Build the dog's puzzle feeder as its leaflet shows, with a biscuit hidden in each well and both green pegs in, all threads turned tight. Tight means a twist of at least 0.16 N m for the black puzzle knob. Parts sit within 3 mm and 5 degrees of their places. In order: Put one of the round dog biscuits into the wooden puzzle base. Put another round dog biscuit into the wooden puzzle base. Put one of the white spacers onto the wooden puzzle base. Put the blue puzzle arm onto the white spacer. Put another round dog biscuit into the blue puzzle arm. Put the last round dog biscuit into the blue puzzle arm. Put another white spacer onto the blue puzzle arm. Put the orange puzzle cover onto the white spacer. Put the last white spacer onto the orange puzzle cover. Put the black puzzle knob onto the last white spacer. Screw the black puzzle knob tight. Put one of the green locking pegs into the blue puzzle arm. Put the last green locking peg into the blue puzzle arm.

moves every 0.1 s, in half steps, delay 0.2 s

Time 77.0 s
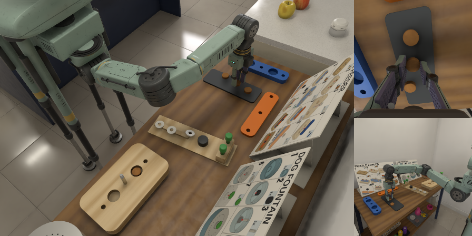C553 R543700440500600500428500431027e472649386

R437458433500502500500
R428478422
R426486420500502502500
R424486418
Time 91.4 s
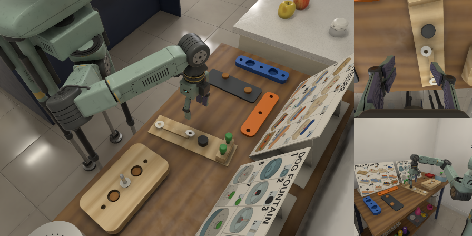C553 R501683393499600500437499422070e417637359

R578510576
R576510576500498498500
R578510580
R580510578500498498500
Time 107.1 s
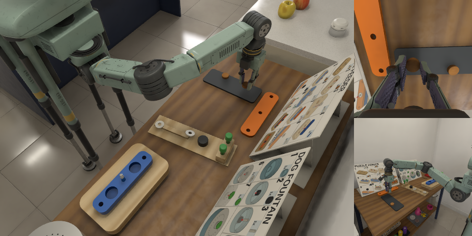C553 R547691427501600500422501562027e468642385

R414498428500506502500
R414498428500506502500
R414498428502506504500
R414498426502506504500
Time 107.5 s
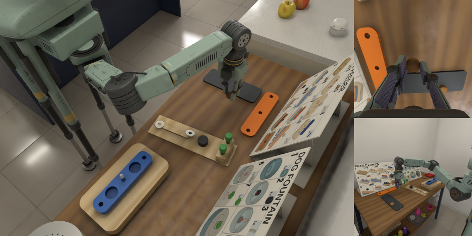C553 R529689412501600500425501566027e449639370

R414498426500506502500
R414498428500506502500
R414498428500506502500
R414498426500506502500
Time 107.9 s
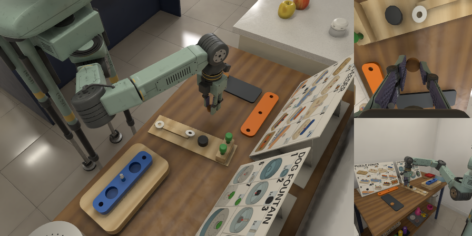C553 R511688396501600500428501569027e428639360

R414498426500508502500
R414498426500508502500
R414498426500506502500
R414496426500506500500
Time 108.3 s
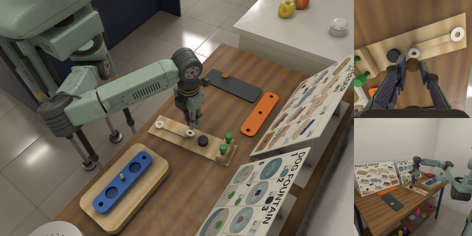C553 R493688381501600500431501573027e407641356

R416496428500506500500
R416498428500506502500
R416498428500506502500
R414498426500506502500e417488532
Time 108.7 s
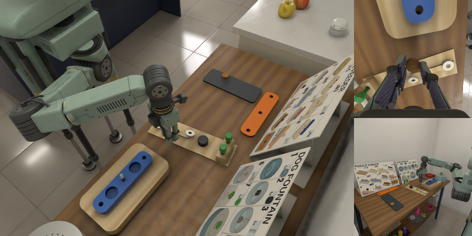C553 R474687365501600500435501576027e385645357

R416496428500506502500e423482536
R431496442498506502500
R449498455
R473500475
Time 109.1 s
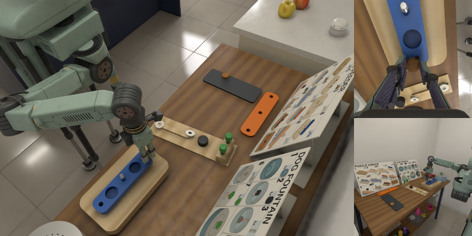C553 R456686350500600500438500579027e368645362

hold
R500500500
hold
R500502500
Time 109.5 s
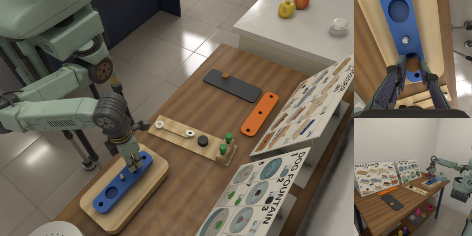C553 R449686344500600500439500580027e363646365

R500514500
R500524500
R500526500
R500524500
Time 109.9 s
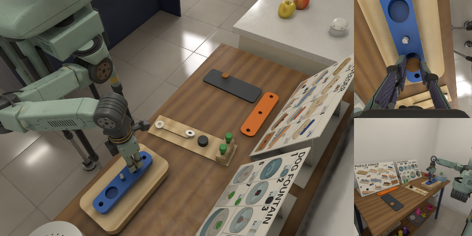C553 R449687344500600500439500580027e363647364

R500516500
R500506500500500498510
R500500500500500498505
hold
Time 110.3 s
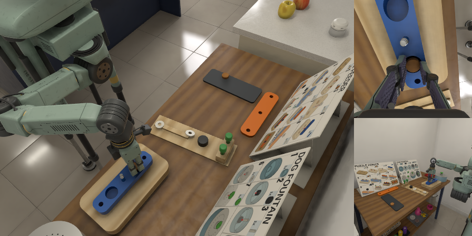C553 R449692344500600500439500580027e363649364

hold
hold
hold
R502470500
R506442506500500500512
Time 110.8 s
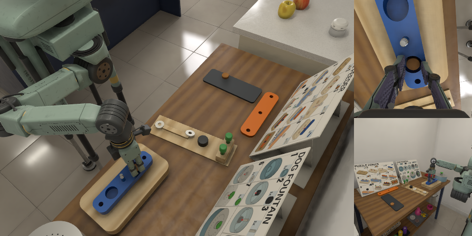C553 R449692344501600500439501580033e362649364

R525444535
R549470565
R564492583
R566506587
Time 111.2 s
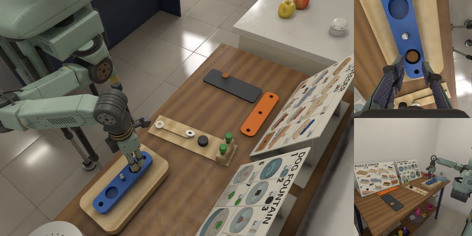C553 R451684347501600500440501580040e365645364

R568512590
R566512587502500500500
R568514590
R566514587e584502480
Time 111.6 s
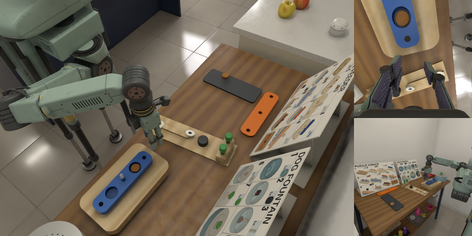C553 R465683365500600499439501580045e376639362

R568512590e592506482
R568512592e596500490
R568512590e604512492
R568512590e608514498
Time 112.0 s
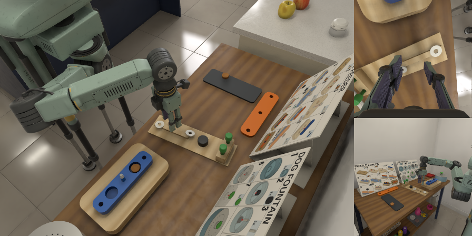C553 R480686384500600500439500580045e394638358

R568514588
R568512590e608504516
R566512589e612520518
R566514587e605514528
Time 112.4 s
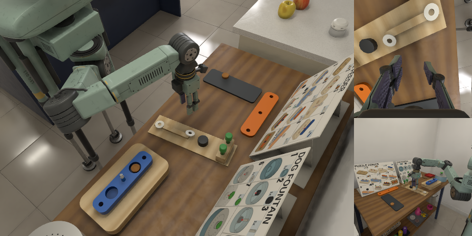C553 R494689403500600500439500580045e417638358

R568514590
R568512588
R568512588
R568512590
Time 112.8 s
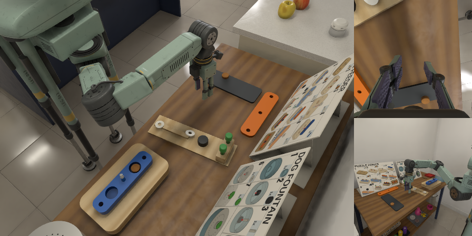C553 R509692422499600500439500580045e440640365

R568512590
R566512583
R558510575
R545508559
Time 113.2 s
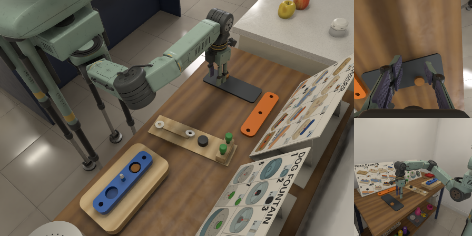C553 R523694441499600500440500580045e460639378

R525504533
R510502508
hold
hold
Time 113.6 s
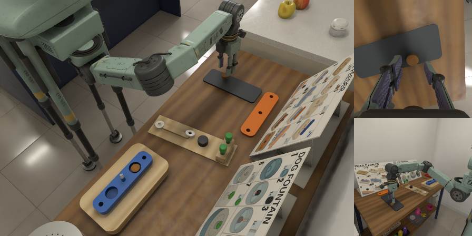C553 R533696454500600500439500580045e471641389

hold
hold
R500498498
hold
hold
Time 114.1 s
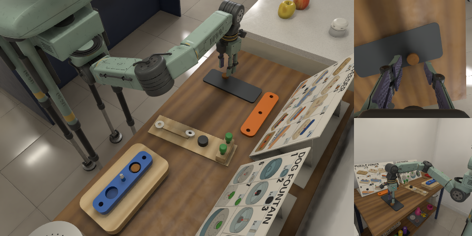C553 R533696454500600500439500580045e471641388

hold
R500518500
R500534500
R500538498
R500530500
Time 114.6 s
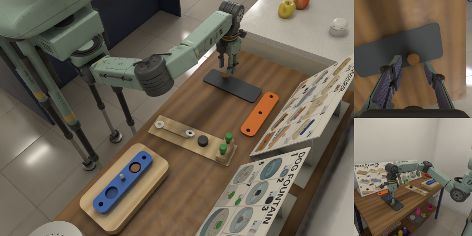C553 R533697454500600500439500580045e471641388

R498516500
R500506500
hold
R500502500500500500480
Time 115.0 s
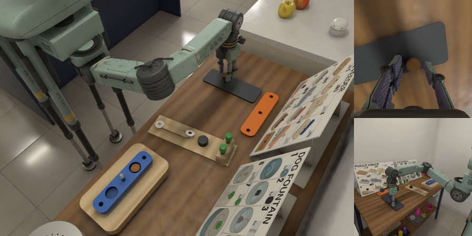C553 R533704454500600500439500580045e471644387

hold
R500500500
hold
hold
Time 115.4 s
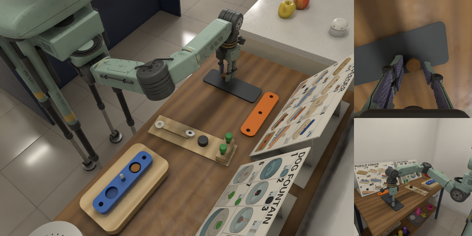C553 R533704454500600500439500580037e471644387

hold
hold
R500500500500500500496
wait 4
R500468500
R496438494500502500500
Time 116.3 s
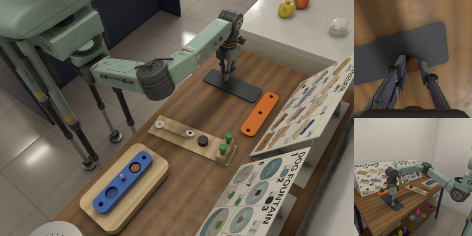C553 R533704454500600500439500580028e471644387

R477428469500508500500
R457440445500514502500e455488455
R442462425500518502500e445514435
R436480413500520502500
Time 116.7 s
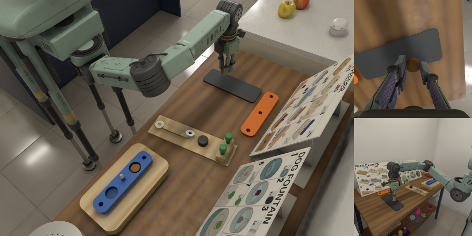C553 R530692449501600500442500582028e468639386

R432488408500520502500
R430490408500520502500
R430490408500520502500
R432490410500520502500
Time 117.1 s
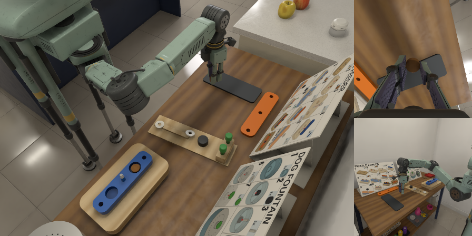C553 R516687431501600500455500589028e453640372

R430490408500522502500
R432492412500522502500
R432492410500520502500
R432490410500520502500e396498482
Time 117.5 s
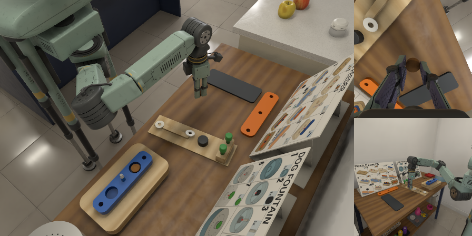C553 R501685412501600501469500595028e431640361

R432490410498520502500
R432490410498520502500
R432490410500522502500
R430490408500522502500
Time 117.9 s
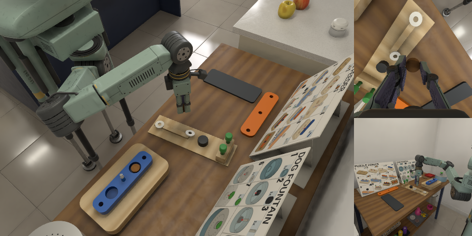C553 R487683393501600500483500599028e409641356

R432490410500520502500
R432490408500520500500e414506514
R430490408500522500500e418500520
R430490408498522502500e423494524
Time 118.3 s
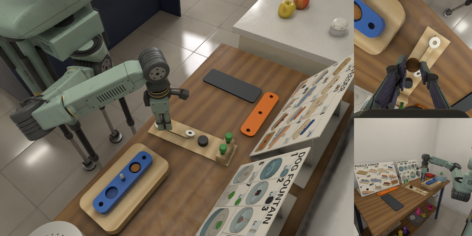C553 R472681374500600501499499600028e389644356

R432490410498520502500e431478532
R432490408498520502500e437480533
R432488410498522500500e447494527
R434490413500520500500
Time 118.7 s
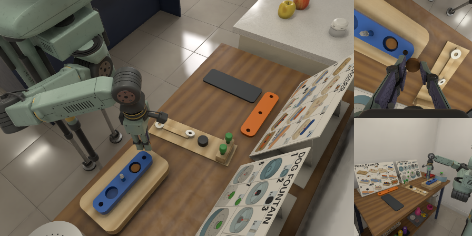C553 R457679355500600500514500599027e372643362

R432490410500520500500
R432492410498520502500
R436508415498520502500
R448528429498516500500e480500512
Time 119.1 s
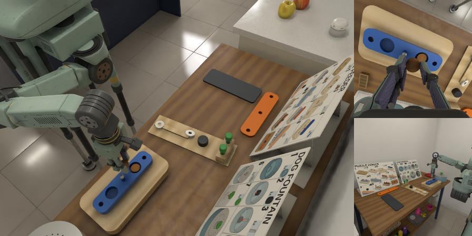C553 R442676336500600501530499596027e363643366

R469546455498510500500e480494514
R488552484e486502508
R500538500
R502514502500500500500
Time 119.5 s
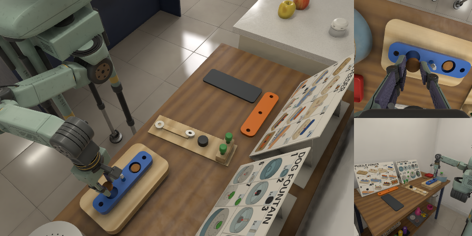C553 R433683324500600500539500592027e358643369

hold
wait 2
R500500500
R500506500
R500520500
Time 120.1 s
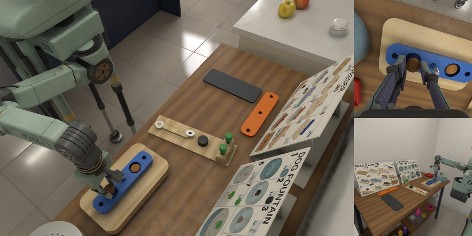C553 R433686324500600500539500592028e357644369

R500528500
R498528500
R500518498
R500510500
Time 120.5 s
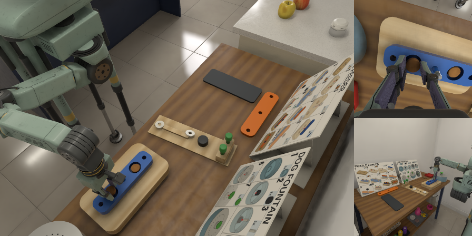C553 R433690324500600500539500592028e357646369

R500502500500500500510
R500500500500500500505
R500500500
hold
hold
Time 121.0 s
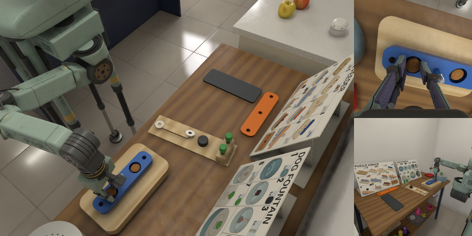C553 R433692324500600500539500592028e356647369

hold
hold
hold
R500468500
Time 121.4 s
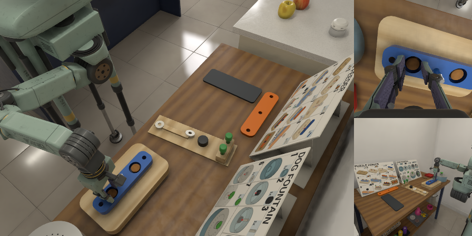C553 R433692324500600500539500592033e356647369

R502436502
R508412514
R513416530
R529450561
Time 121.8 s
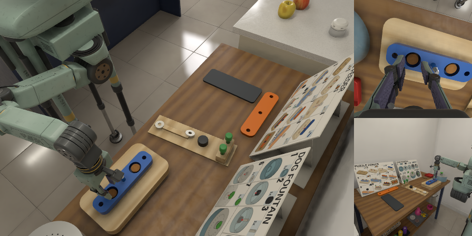C553 R433683324500600500539500592033e357644369

R540494585500500500516
R546518599
R548524601
R548526601e512508488
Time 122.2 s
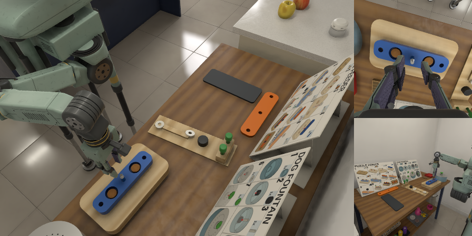C553 R440675338500600499539501592035e359637371

R548526599e523520476
R548526601e526510479
R548526603e534492485
R548524601
